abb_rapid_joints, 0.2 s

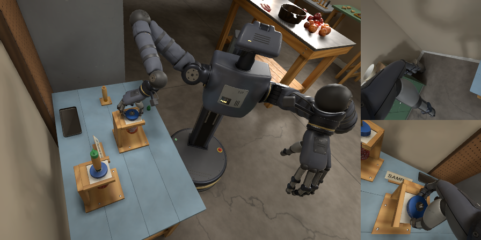R joints 23 121 -20 140 -101 86 -66, 323 -453 197, 0 0 -100, 28 -96 0, 55, tips 15 9 124, 24 78 125, 6 78 125, -10 41 65, -21 39 58. L joints 118 19 -72 70 -103 101 -132, 594 85 450, 0 0 -100, -100 0 0, 96, tips 15 12 123, 21 -106 124, 4 -106 125, -13 -107 122, -28 -104 102. Torso joints 576. Base. Camera 904 -267 915, -65 4 -76, -16 97 19
T_ROB_R: MoveAbsJ [23.3,121.3,-19.9,139.6,-100.8,86.4,-65.6], vmax, fine, tool0;
T_ROB_R: g_MoveTo 54.5;
T_ROB_R: Set_thumb [14.9,8.5,124.5];
T_ROB_R: Set_index [23.8,77.9,125.4];
T_ROB_R: Set_middle [6.4,78.2,125.1];
T_ROB_R: Set_ring [-10.1,40.6,64.7];
T_ROB_R: Set_little [-21.1,39.4,58.0];
T_ROB_L: MoveAbsJ [118.1,19.2,-72.3,70.0,-103.1,100.8,-131.7], vmax, fine, tool0;
T_ROB_L: g_MoveTo 96.0;
T_ROB_L: Set_thumb [15.1,12.0,123.1];
T_ROB_L: Set_index [21.1,-105.6,124.2];
T_ROB_L: Set_middle [3.9,-106.2,125.3];
T_ROB_L: Set_ring [-12.6,-106.9,121.5];
T_ROB_L: Set_little [-28.2,-104.4,102.2];
Set_torso [576.1];
Set_base [0.0,0.0,0.0];

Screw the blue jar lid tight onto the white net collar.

T_ROB_R: g_MoveTo 38.8;
T_ROB_R: Set_thumb [15.8,29.1,122.4];
T_ROB_R: Set_index [22.7,67.9,123.6];
T_ROB_R: Set_middle [6.3,68.7,123.3];
T_ROB_R: Set_ring [-10.1,40.6,61.7];
T_ROB_R: Set_little [-20.7,39.7,56.2];
